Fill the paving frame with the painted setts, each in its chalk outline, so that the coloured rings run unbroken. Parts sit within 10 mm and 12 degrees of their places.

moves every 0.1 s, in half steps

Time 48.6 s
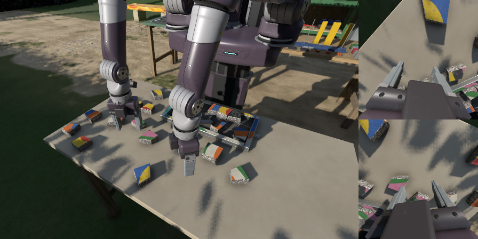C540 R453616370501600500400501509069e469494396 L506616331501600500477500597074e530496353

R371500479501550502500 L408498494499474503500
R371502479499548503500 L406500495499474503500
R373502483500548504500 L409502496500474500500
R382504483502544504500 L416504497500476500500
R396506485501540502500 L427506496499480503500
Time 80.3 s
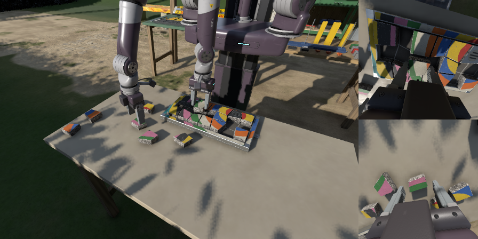C540 R458621391500600500436500576074e477502418 L526616407500600500588500453051e535490410

R504528498 L503532501
R503524501 L503534501
R503516501 L503528501
R503506501 L504516503
hold
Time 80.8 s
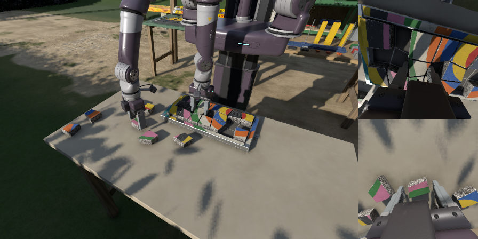C540 R458626390500600500436500576074e477507417 L526624407500600500588500453051e535497410

L503498501
hold
hold
R503498501500500500470 L503500501500500500517
hold
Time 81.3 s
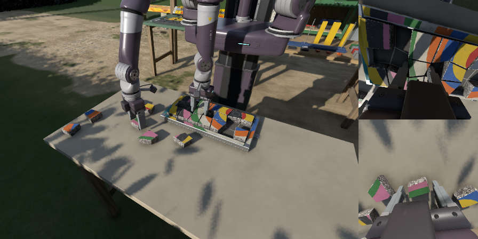C540 R458626390500600500436500576059e477507417 L526624407500600500588500453051e535498411

hold
hold
R503494501 L503496501
R503476501 L503482501
R502458499 L504468498500498500500
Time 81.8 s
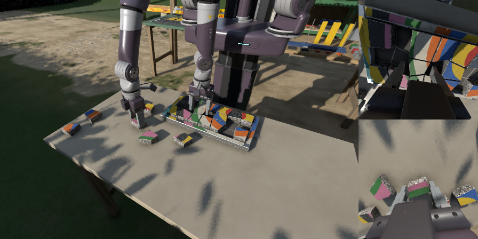C540 R458623390500600500436500576057e477506418 L526622407500600500589500453068e535496411

R502466499e503478501 L501466493501484502500e513470496
R504486503e499494498 L495472485501466502500e518478491
Re498498501 L488480472502444499500
L483486461502426499500
L482492455500414500500
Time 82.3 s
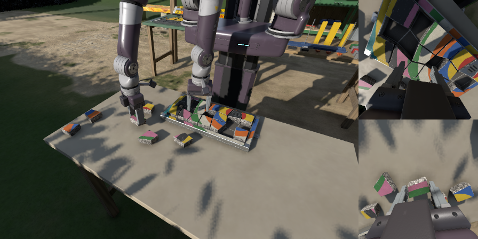C540 R458621390500600500436500576057e477502418 L523616400500600501600500500068e538491407

L481496452498410501500
R503496501 L483498453500410500500
L481498453500410500500
L481498453500408500500
L481498452500408500500
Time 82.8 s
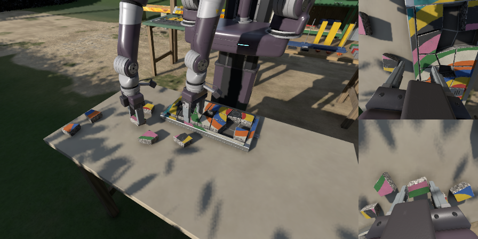C540 R458621390500600500436500576057e477502418 L517616386500600501564499577068e539493399

L481500453500408500500
R505494502500502500500 L480498454498408501500
R521474512500512500500 L480500454498408501500
R543456523500524500500 L481502453500410500500
R570458537500540500500 L483502457500416500500
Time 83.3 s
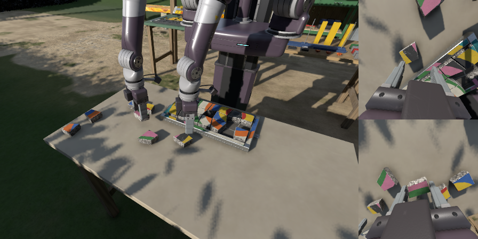C540 R464615394499600500446500584057e480496419 L511617373500600500484500599068e540498392

R591470549499552498500 L486504462500424500500
R604484558499560498500 L489508470498442501500
R608494560501564497500 L493508481498460501500
R609498562501566497500 L497504490500480500500
R609500562502566499500e562488490
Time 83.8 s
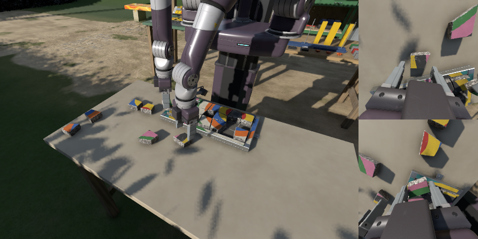C540 R492613410500600500501500600057e494486419 L509619367501600500446500584068e540503389

R609500562502566499500e574496488
R610502559500566500500e581502491
R604504556499562498500e583508492
R591506553499554498500e579512492 L501498502
R570508541501542497500e565514492
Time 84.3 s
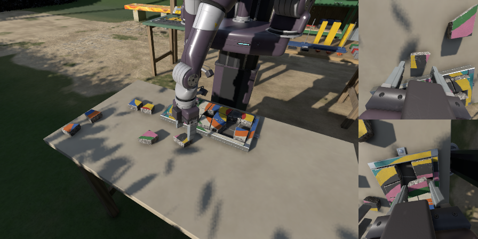C540 R518614425499600500554501584057e516487417 L509619367500600500447500585068e539503389

R547508528501528497500
R525504514499516498500
hold
hold
hold
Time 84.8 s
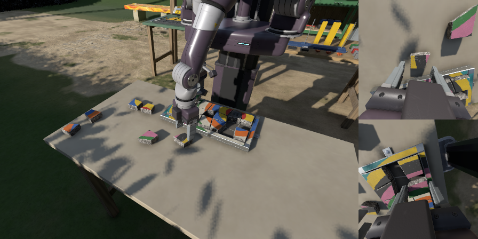C540 R522615427500600500562500578057e522489416 L509619367500600500447500585068e539503389

hold
hold
R501500502
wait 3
R499502498 L501508502498498501500
R498506496 L498520501498496501500
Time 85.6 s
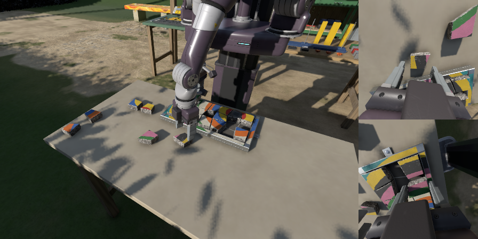C540 R522616427500600500562500578057e522490416 L509619367500600500446500584068e539503389

R499520498 L498528501
R500532500500502500500 L500528500
R501534502 L500524500
R502530504 L501516502
R502516504 L501506502
